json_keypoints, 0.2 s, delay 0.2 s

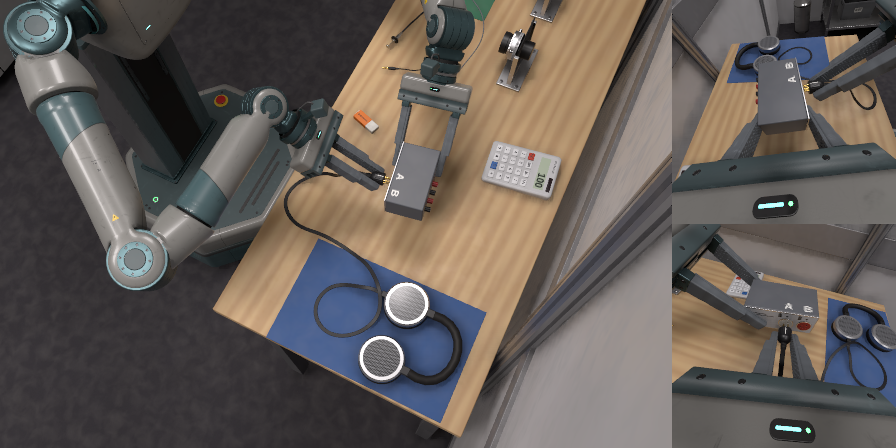R 663 -126 117, 76 12 -64, 15 -99 0, 23. L 729 -62 116, 12 -72 -68, -99 -16 0, 75. Camera 924 -605 1213, -24 30 -92, 88 46 -8
{"right": {"points": [572.1, -140.0, 194.1, 659.6, -104.2, 117.2, 666.3, -147.1, 117.1]}, "left": {"points": [714.5, 24.4, 197.8, 681.8, -69.8, 115.9, 775.5, -54.7, 116.1]}}

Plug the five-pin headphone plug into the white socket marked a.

{"right": {"points": [582.8, -138.5, 193.8, 672.1, -113.9, 116.8, 675.2, -133.6, 116.8]}, "left": {"points": [716.9, 25.7, 198.3, 687.5, -68.3, 117.7, 771.5, -56.0, 117.4]}}
